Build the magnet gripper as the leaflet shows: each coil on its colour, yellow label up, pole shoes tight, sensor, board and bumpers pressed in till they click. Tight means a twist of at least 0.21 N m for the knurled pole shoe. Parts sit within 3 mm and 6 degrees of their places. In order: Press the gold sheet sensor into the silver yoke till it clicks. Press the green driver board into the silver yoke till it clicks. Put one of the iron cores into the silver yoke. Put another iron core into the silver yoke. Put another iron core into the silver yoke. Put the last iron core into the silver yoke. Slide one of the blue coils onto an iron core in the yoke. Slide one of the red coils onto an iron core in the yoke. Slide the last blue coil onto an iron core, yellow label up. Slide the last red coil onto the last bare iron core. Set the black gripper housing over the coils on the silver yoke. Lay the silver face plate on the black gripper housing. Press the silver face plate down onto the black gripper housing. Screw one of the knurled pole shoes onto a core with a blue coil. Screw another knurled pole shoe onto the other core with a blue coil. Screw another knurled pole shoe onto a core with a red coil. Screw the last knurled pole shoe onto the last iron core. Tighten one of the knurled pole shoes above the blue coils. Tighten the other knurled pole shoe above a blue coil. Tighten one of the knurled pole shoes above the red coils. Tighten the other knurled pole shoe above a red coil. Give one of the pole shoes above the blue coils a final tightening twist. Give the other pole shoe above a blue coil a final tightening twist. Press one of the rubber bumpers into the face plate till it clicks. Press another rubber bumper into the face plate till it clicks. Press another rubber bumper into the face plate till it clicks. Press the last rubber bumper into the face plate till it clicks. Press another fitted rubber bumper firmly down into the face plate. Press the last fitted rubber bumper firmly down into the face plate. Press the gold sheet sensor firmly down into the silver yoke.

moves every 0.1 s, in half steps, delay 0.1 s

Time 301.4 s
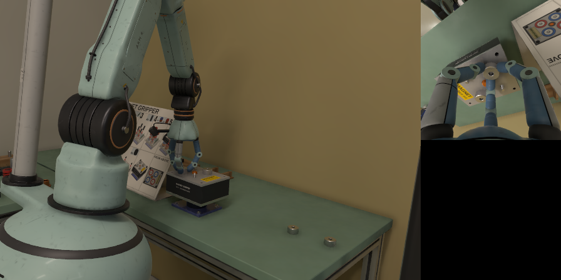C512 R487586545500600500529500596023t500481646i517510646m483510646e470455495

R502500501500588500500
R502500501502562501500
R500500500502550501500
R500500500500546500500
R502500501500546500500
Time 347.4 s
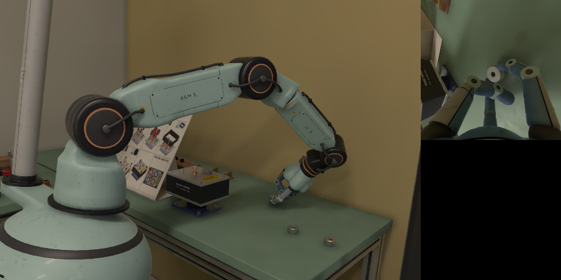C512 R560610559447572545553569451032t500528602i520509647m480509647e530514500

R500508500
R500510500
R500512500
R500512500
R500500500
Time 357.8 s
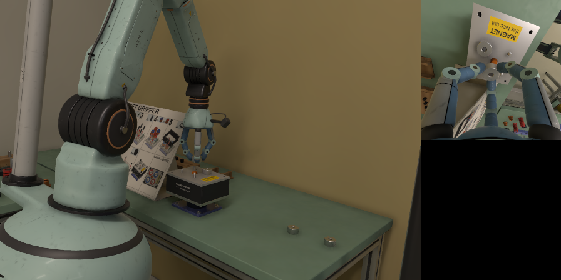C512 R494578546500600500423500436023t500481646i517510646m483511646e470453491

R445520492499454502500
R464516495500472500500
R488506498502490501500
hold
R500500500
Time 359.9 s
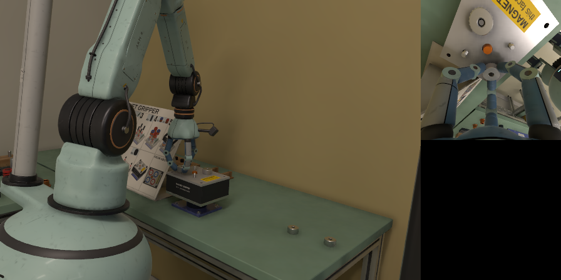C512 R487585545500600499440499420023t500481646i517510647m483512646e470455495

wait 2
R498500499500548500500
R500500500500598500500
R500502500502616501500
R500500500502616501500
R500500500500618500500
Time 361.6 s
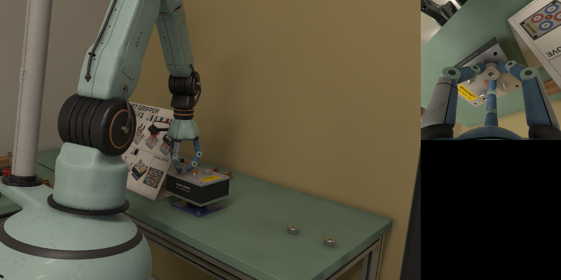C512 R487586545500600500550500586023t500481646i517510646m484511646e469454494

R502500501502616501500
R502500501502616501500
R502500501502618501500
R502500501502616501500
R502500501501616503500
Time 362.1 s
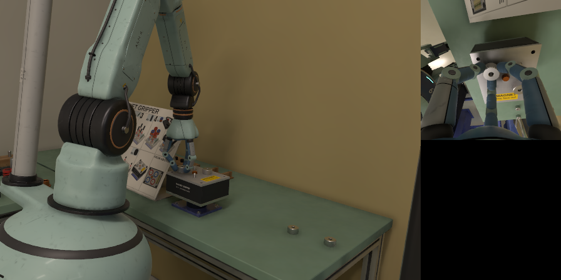C512 R487586545501600501600499494023t500481646i517510646m484511646e469454494

R503500499501618503500
R503502499500616500500
R503502499500616500500
R501500498500616500500
R501500498500616500500
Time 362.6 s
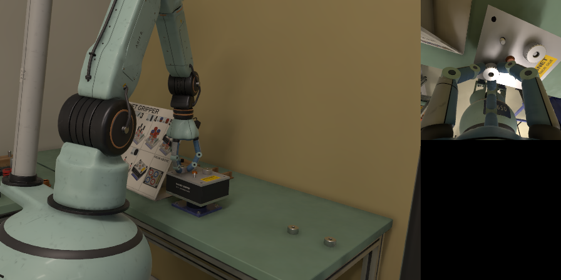C512 R487586545501600500539499408023t500481646i517510646m483511646e469454495

R501500498502608501500
R501500498502568501500
R501500498500524500500t501513494i482494492
hold
hold
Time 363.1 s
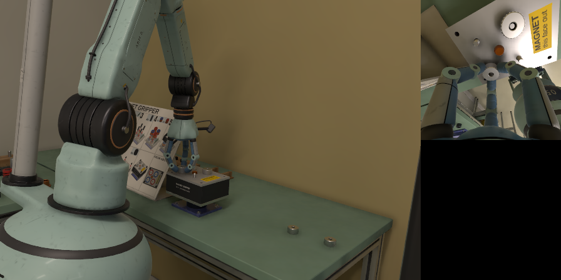C512 R487586545501600500488500401023t500481646i517510646m483511647e469454495

Rt501510496i487495494m513492494
R500502500500498500500t500503499i496498498m505497498
R500502500500496500500t500499500i501500500m499501500
R500500500500486500500t500497500i503502500m497502500
R500498500500448500500t500495500i504502500m496502500
R500496500498410499500i503502500
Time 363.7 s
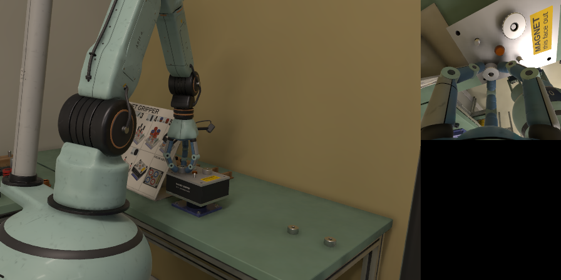C512 R487586545501600500498500400028t500478647i519512647m481512647e469454495

R501496498498392499500
R501498498500388500500i501501500
R500498500500390500500i501500500
R500498500500390500500m500499500
R500500500500390500500
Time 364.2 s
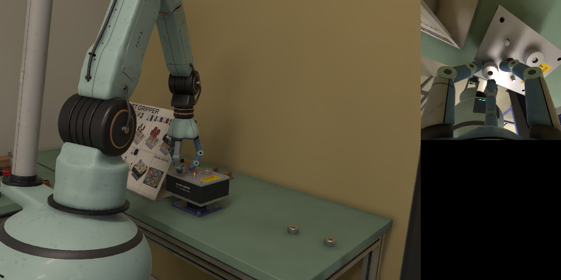C512 R487585545501600500584499445034t500475647i521513647m478514647e469454494

R500500500498388499500
R500498500498388499500
R500498500500390500500
R501500498500390500500
R500500500498390499500
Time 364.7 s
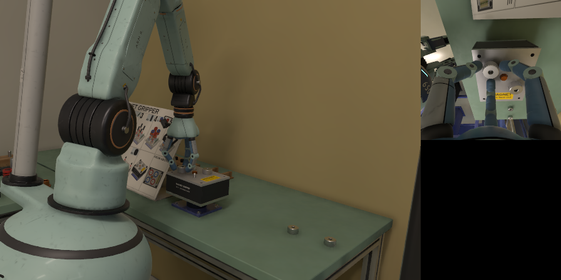C512 R487585545500600500589500546034t500475647i522513647m478513647e469454494

R500500500499390497500
R500500500501390498500
R500500500500390500500
R500500500498390499500
R500500500498390499500
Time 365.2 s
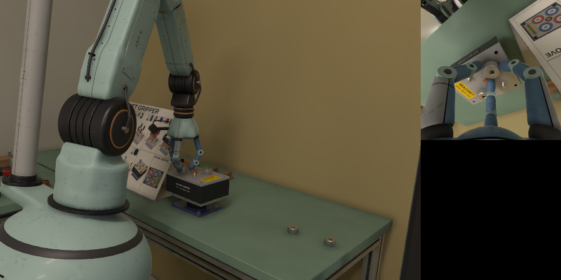C512 R487585545500600501505499600034t500475647i522513647m478513647e469454493

R500500500500390500500
R500500500500388500500
R500500500499390497500
R500500500499388497500
R500500500500390500500
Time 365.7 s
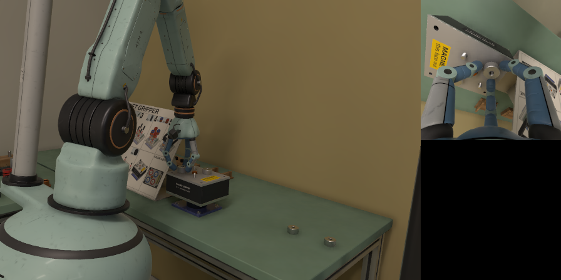C512 R487585545500600500416500554034t500475647i522513647m478513647e469454494

R500500500500390500500
R500500500499390497500
R500502500499390497500
R500504500500390500500
R500504500500388500500
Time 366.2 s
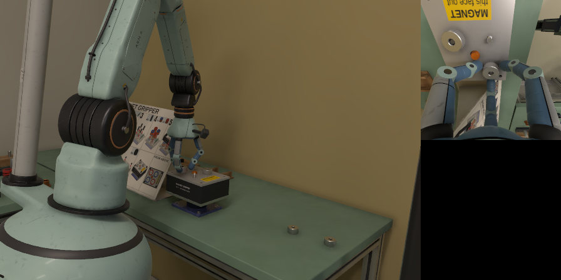C512 R487585545500600500411500454034t500475647i522513647m478513647e470454494

R500502500501396498500
R500500500501436498500
R500500500500478500500
hold
R500500500500500500500
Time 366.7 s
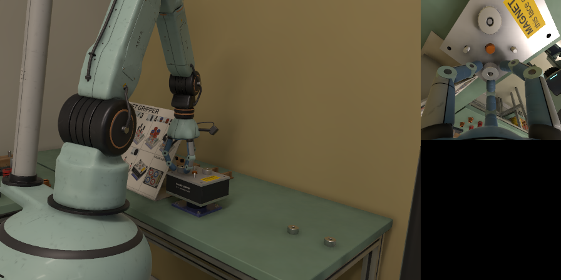C512 R487585545499600500453500412034t500475647i522513647m478513647e470454494

Rt500505500i495497500m505497500
hold
R500500500500502500500t500505500m505497500
Rt500501500i495497500m501499500
R500500500500504500500t500502499i499499499m503498499
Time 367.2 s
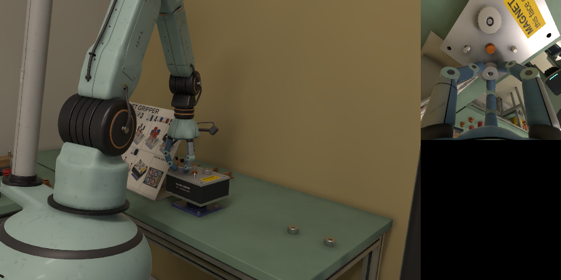C512 R487585545500600500453500412026t500479647i518511647m481511648e470454494

R500500500500506500500t500507497i493496496m509495496
R500500500500516500500t500512495i487493493m515491493
R500500500500552500500t500511496i488493494m513492493
R500500500500590500500m512491493
R500500500499608502500t500510496i488494494m513490493
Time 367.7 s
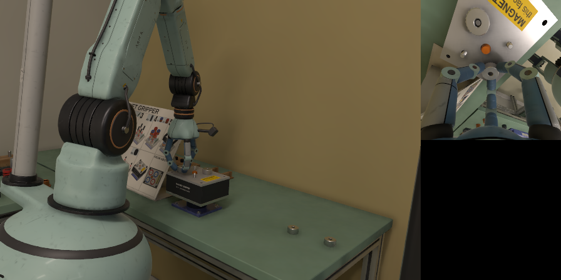C512 R487585545500600500422500437024t500480647i517509646m483511647e469454494

R500500500501610503500t500511495i486493493m514489492
R501500498502610501500t500513494i484492492m515488491
R501500498500610500500m516488491
R502500501499610502500i484491491
R502500501499612502500
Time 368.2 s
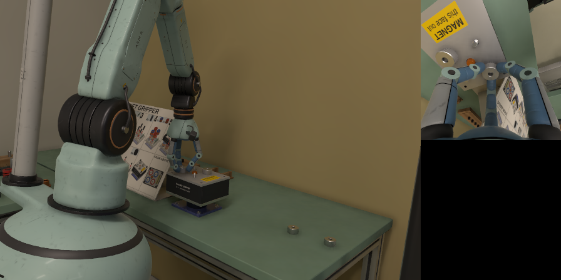C512 R487585545500600500406500535023t500480646i516510646m483511647e470454494

R502498501500612500500
R503500499502610501500
R503500499502610501500
R503498499500610500500i483492491m516486490
R503500499499612502500
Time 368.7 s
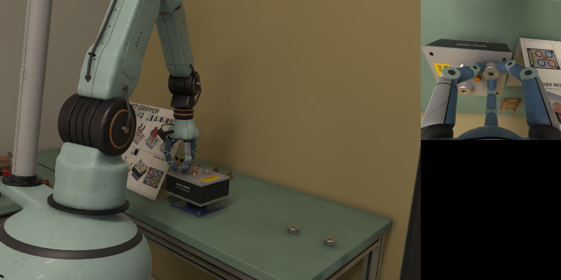C512 R487585545500600500485500599023t500481646i517510646m484512647e469454494

R501500498502610501500
R501498498502612501500
R503500499502610501500
R503500499499612502500
R501498498499612502500i482492491m514486491
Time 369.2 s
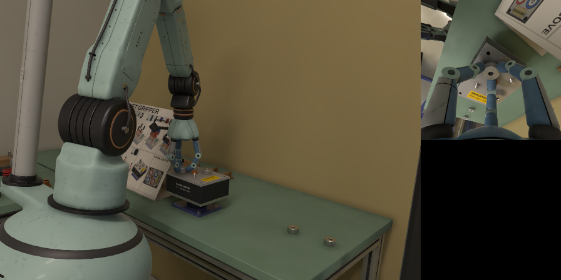C512 R487586545500600500578500563023t500480646i517510646m484511647e469454495

R501500498502610501500
R501500498502610501500
R501498498500610500500
R501500498500612500500
R499500497500610500500
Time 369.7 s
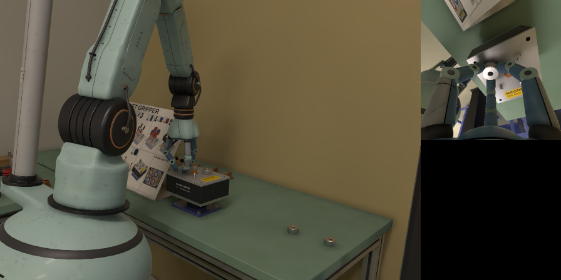C512 R487586545500600500593499464023t500480646i516510646m483510647e469454495

R499498497502610501500
R501500498501610503500
R501500498499610502500
R498500499500610500500
R498500499500604500500i484493492
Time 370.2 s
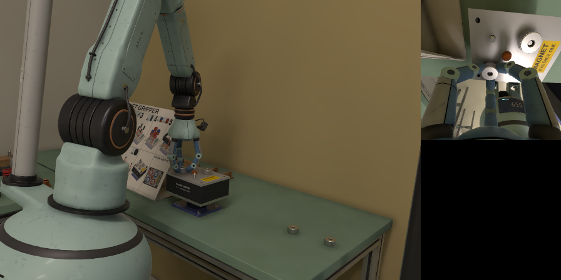C512 R487586545500600500515500401023t500479647i516510646m483510647e470454495

R500498500500566500500
hold
Rt500512495i487494493m514489492
Rt500510496i490495495m511491494
R500500500500500500500
hold
Rt500505498i495497498m506495497
Rt500501500i499500500m501500500
R500500500500496500500t500498500i502501500m498501500
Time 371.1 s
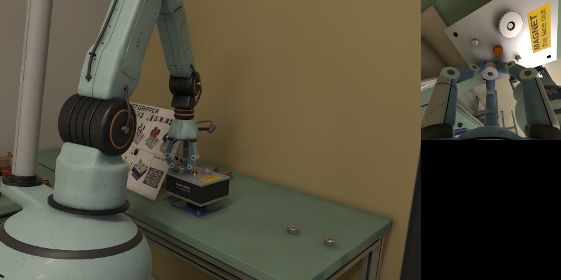C512 R487586545500600500486500401024t500479647i516510646m482510647e470454495

R500500500500494500500t500496500i503502500m497502500
R500498500500470500500t500496500i503502500m497502500
R500496500500428500500t500497500
R500496500500400500500t500499500i503501500m498501500
R500498500501390498500
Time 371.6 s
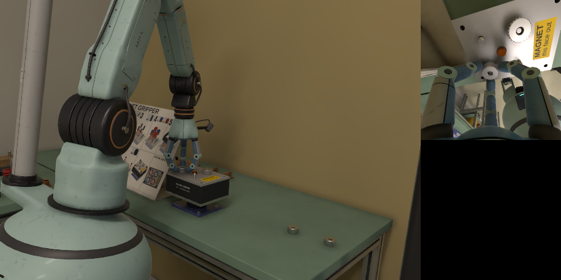C512 R487585545500600500524500403033t500474647i520512647m478512647e469454494

R500500500501390498500
R500500500498388499500
R499500502498392499500
R499500502500390500500
R500500500500390500500
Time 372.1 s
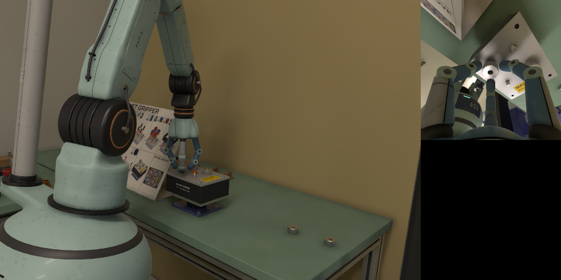C512 R487585545500600500596500472035t500474647i522512647m477513647e469454494

R500498500500390500500m501500500
R500498500500388500500
R500500500498388499500
R500502500499390497500
R500500500501390498500
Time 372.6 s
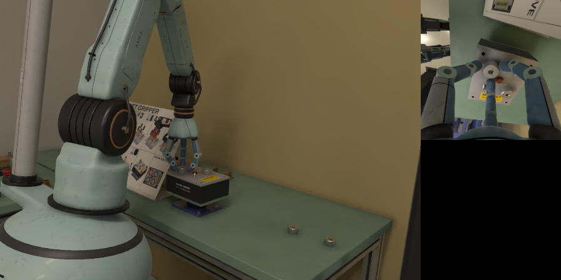C512 R487585545500600499572500570034t500474647i522512647m478513647e469454494

R500500500500390500500
R500500500498390499500
R500500500498390499500
R500500500500388500500
R500500500500388500500
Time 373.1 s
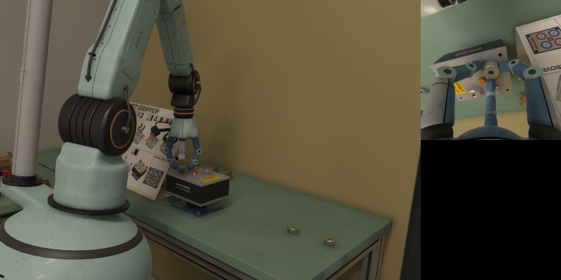C512 R487585545500600500486500599034t500474647i522512647m478513647e469454494

R500500500499390497500
R500500500499390497500
R500500500500390500500
R500500500500390500500
R500500500499392497500
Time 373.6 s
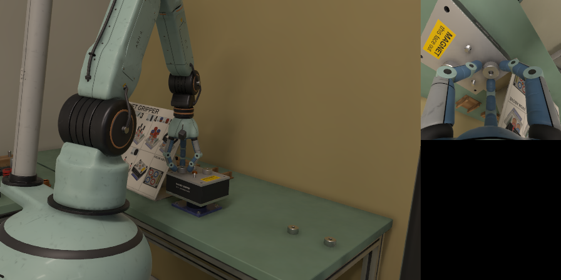C512 R487585545500600500404500526034t500474647i522512647m478513647e469454494

R500500500499392497500
R500504500500390500500
R500504500500388500500
R500502500501390498500
R500500500501416498500
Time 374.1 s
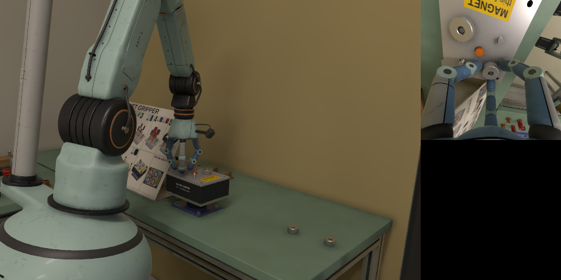C512 R487585545500600500429500430034t500474647i522512647m478513647e469454494

R500500500500460500500
R500500500500490500500
hold
hold
Rt500506500i496498500m505497500
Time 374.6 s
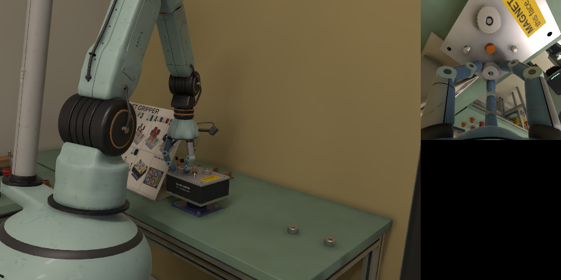C512 R487585545500600500451500413034t500474647i522512647m478513647e469454494

hold
R500500500500502500500t500506500i496498500m505497500
R500500500500504500500t500501499i496497500m506497499
R500500500500506500500t500502499i499499500m503498499
R500500500500516500500t500507497i493496497m508495496
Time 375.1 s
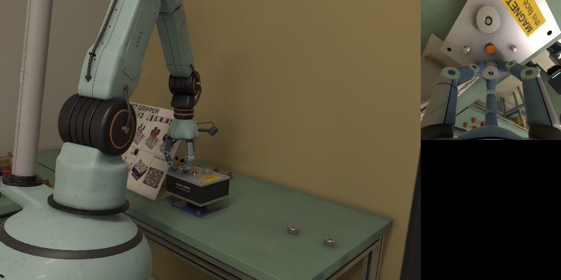C512 R487585545500600500449500414026t500479647i518510647m482511648e469454494

R500500500500552500500t500513495i487493493m514491492
R500500500499590502500t500515493i483491490m518489489
R501500498499608502500m517489490
R501500498500610500500t500514494
R500500500500610500500
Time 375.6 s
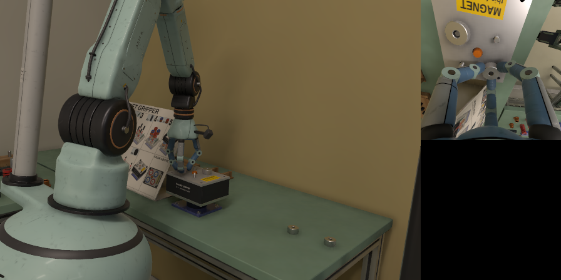C512 R487586545500600500406500465023t500481646i517510646m483511647e470454494

R500498500502610501500i484492492
R501498498502610501500
R500500500501612503500
R500500500499610502500
R500498500499608502500
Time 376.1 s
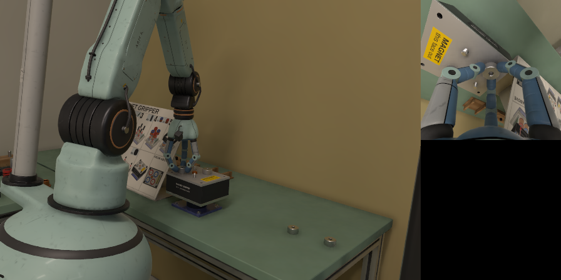C512 R487586545500600500430500572023t500481646i517510646m484511647e469454495

R500500500502610501500m516487490
R500500500502612501500
R500498500500610500500
R500500500499610502500
R500500500502610501500
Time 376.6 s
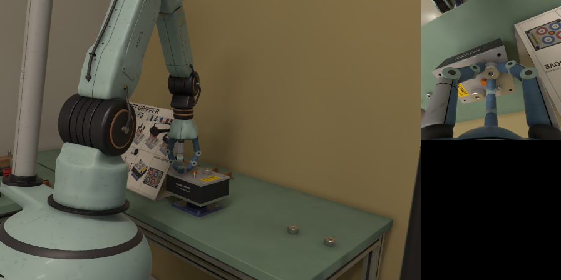C512 R487586545500600499527501596023t500481646i517510646m483510647e470454495

R500500500502610501500
R500500500502610501500
R500500500502612501500
R500500500502612501500
R500498500499612502500
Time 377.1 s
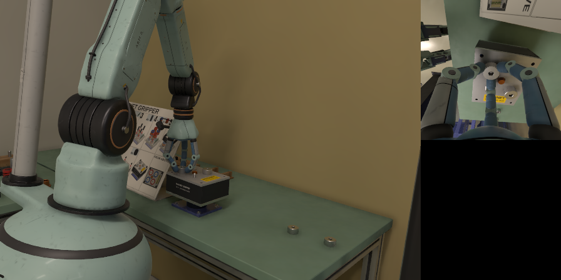C512 R487586545500600500594500535023t500481646i517510646m483510647e469454495

R500498500499608502500
R500500500502610501500
R501500498502612501500
R501500498500610500500
R500500500500608500500
